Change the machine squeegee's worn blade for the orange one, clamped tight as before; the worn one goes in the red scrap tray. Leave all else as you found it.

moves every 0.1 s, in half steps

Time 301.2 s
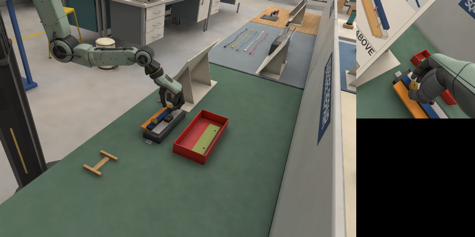C536 R509662503500600499600500492031t519530649i531581650m508580650r486550572e393608513

R500500500502446501500r500499506
R500502500500444500500r500499505
R500502500500442500500
R500500500502440501500r500500502
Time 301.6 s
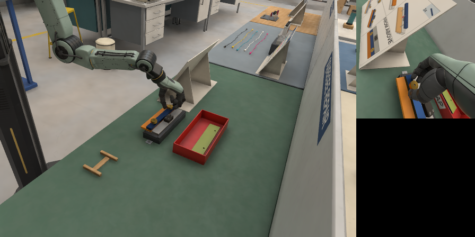C536 R508662503500600499596500529030t519531649i531581650m508580650r486548578e398607509

R499500497502436501500
R499500497502434501500
R500500500501428503500
R500500500499422502500
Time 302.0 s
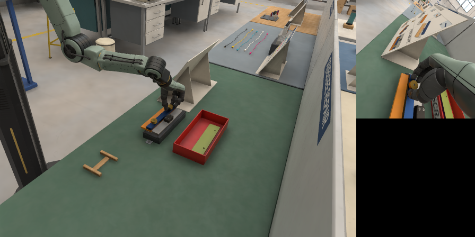C536 R508662503501600500564500577030t519531649i531581650m508580650r486549579e411602503

R500500500499420502500
R500500500501422503500
R500498500501424503500
R500498500499428502500
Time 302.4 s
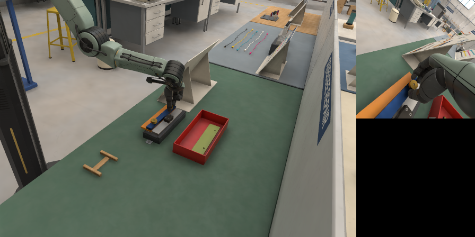C536 R509662502501600500516500599030t519531649i531581650m508580650r486549579e430591497

R499498502498434504500
R497498501498442504500
R497498501499452502500
R499498502499466502500
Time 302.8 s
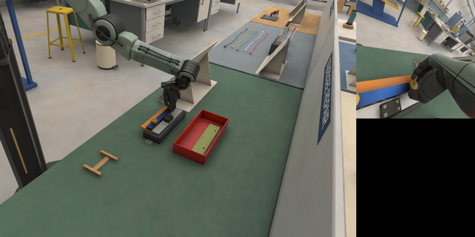C536 R509662502501600500468500595030t519531649i531581650m508580650r486549579e445578496

R500498500499484502500
hold
hold
R500498500500502500500t501502500i500499500
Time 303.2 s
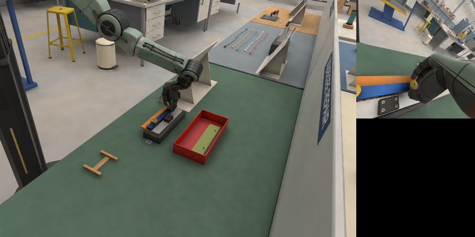C536 R509662503500600500458500591030t519531649i531581650m508580650r486549579e448574496

Rt501505500i500496500m500496500
R498500499500502500500t501506500i500495500
R500500500500504500500t500505500i500495500m500496500
R499500502500506500500t500499500i500495500m500496500
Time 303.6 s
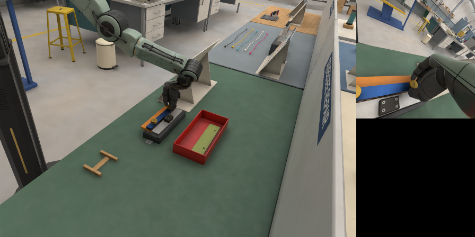C536 R509662502500600500459500591023t519535649i531577650m508577650r486549579e447575496

R497502501500510500500i500499500m500496500
R499502502500520500500m500496500
R500500500500532500500t500504499i500498499m500501500
R498500499500548500500t501509498i499496499m500500499r500500499
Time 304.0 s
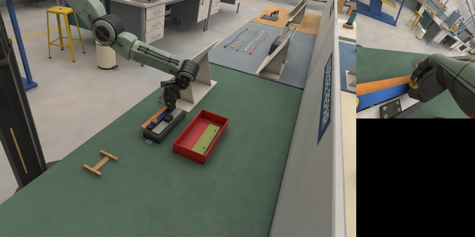C536 R509662503500600500475500597022t519533649i531575650m508574650r486549579e442581496

R499500497500558500500t501513497i499494498m500498498r500500496
R500500500500564500500t502512497i499494499m500495498
R499500502501572498500r500500496
R499500502501576498500r500500497
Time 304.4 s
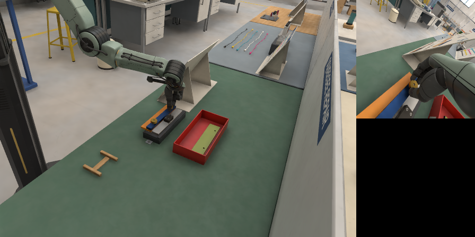C536 R509662502499600500524500597019t518536648i531574650m508574649r486549576e425594498

R499500502500578500500r500500497
R499500502498578499500r500501497
R499500502499576497500
R499500502499570497500r500501497
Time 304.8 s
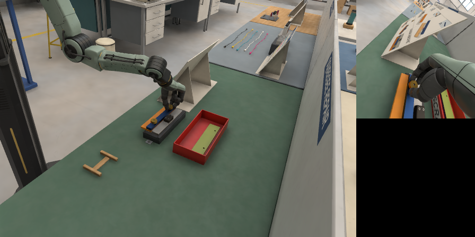C536 R508662502499600500570501571019t518536649i531574650m508574649r486549572e408604504

R499500502499566497500
R500500500498564499500r500501497
R501500503498560499500
R501500503498556499500
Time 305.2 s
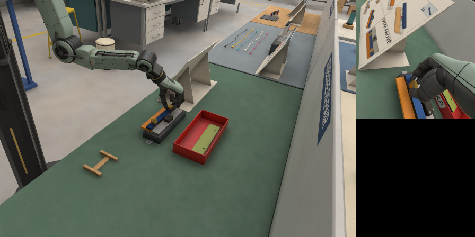C536 R508662502499600500596500528019t518536648i531574650m508574649r486550569e397607510

R499500502498556499500t504511498i499495498r500501499
R502500501498554499500
R502500501498554499500
R501500503498554499500
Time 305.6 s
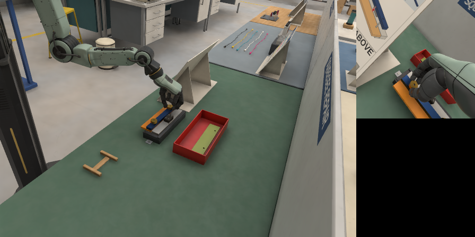C536 R508662502500600501598500480019t517536649i531574650m508575650r486551568e392608513

R501500503499554502500t506511497
R502500501499554502500
R502500501497556501500
R502500501497556501500
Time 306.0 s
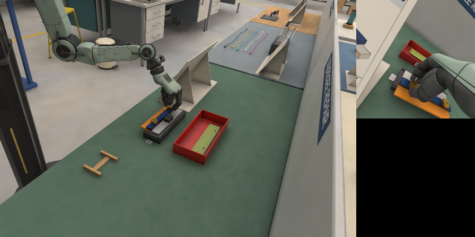C536 R508662503500600501584500446019t519536649i531574650m508575650r486551568e395608516

R500500500497550501500
R500500500499540502500
R501500498499522502500
hold
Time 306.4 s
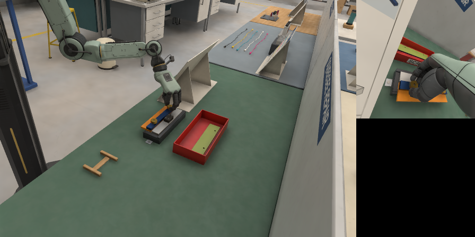C536 R508662503500600500561500421019t518536648i531573650m508575650r486551568e400606518

R500498500500502500500
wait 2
Rt505509498i499496499
Rt502503499i500499499m500498499
R500496500t500499500i500501500m500501500
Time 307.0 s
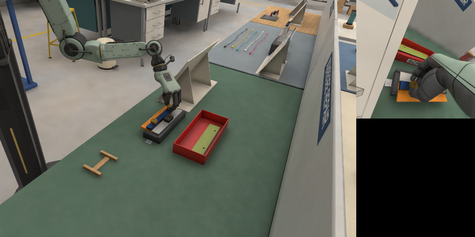C536 R508662503500600500560500420021t518535648i531574649m508576650r486551568e400606518

R500496500500500500500
R500492500500490500500t500499500i500501500m500501500
R500486500500480500500i500501500m500501500
R500476500500468500500t500498500i500503500m500503500
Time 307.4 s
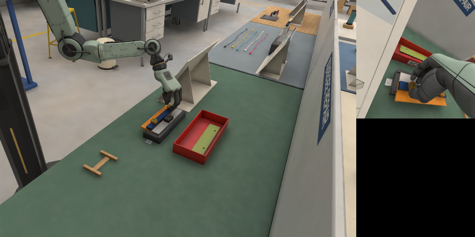C536 R509660503500600500566500425023t518534649i531575650m508577650r486551568e399607517

R498468499499456497500t500494500i500508500m500506500r500498504
R496460500498450490500t501491500i500511500m500509500r500499506
R495456502497446483500t501489500i499512500m500511500r500499506
R488444501492446476500t501489500i499512500m500512500r500499507
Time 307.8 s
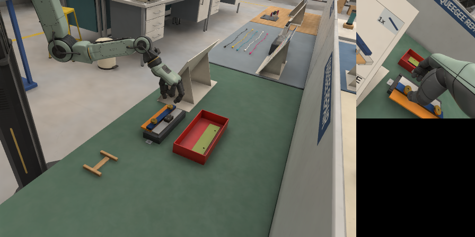C536 R508652503507600499589493455041t519525649i531586650m508586650r486550573e390609515

R479430501489450468500t501489500i499511500m500511500r500499506
R466422501493474461500t500489500i500511500m500511500r500499505
R456420503501504458500t500488500i500511500m500511500
R454426504505522462500t500488500i500511500m500511500
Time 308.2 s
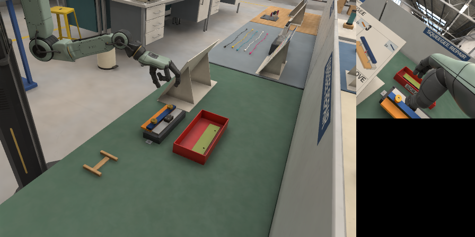C536 R501632503538592496588463472072t519510649i531602650m508602650r486549580e371610516

R459440507510528467500t500488500i500512500m500511500
R469454505511526472500t500489500i500511500m500511500
R477464502511520478500t500489500i500511500m500511500
R483476503510514485500t500489500i500510501m500512500
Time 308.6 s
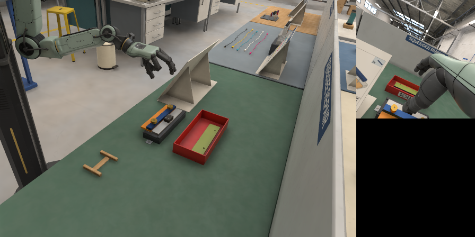C536 R495621504554584495573450455101t519496649i531616650m508616650r486549580e357609516

R487484503507510490500t500489499i500508501m500511500
R493490501503506495500i500507499m500508500
hold
hold
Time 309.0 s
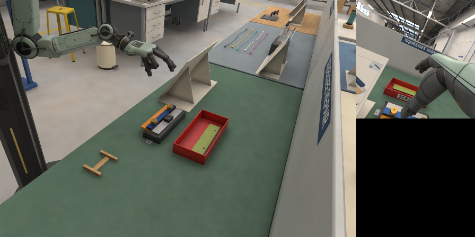C536 R494620504557582495570448451115t519487647i531625649m509625650r486549580e354609515

hold
hold
hold
hold
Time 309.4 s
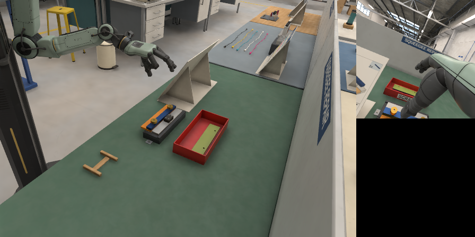C536 R494620504557582495570448451115t519487647i531626649m509625650r486549580e354609515

hold
hold
hold
hold
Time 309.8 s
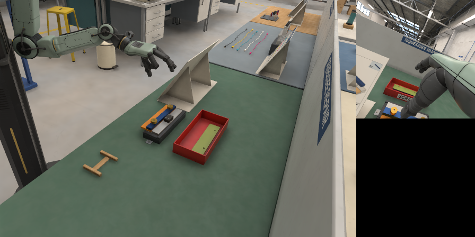C536 R494620504557582495570448451115t519487647i531626649m509625650r486549580e354609515

done
